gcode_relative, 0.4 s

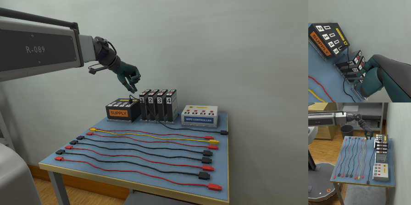R 706 37 194, 0 -42 -91, 100 0 1, 0, tips 16 35 120, 16 60 122, 6 36 86, -8 31 78, -18 32 70. Base. Camera 1 -329 386, 88 35 -31, 34 -94 -9

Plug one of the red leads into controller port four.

G91 G1 X-23.0 Y-87.8 Z-15.6 A-7.9 B0.1 C0.0 S5.0
M100 (thumb) -0.9 -11.7 4.4
M100 (index) -1.3 12.8 2.4
M100 (middle) -0.3 1.1 3.4
M100 (ring) -0.5 1.1 2.9
M100 (little) -0.8 0.8 2.8
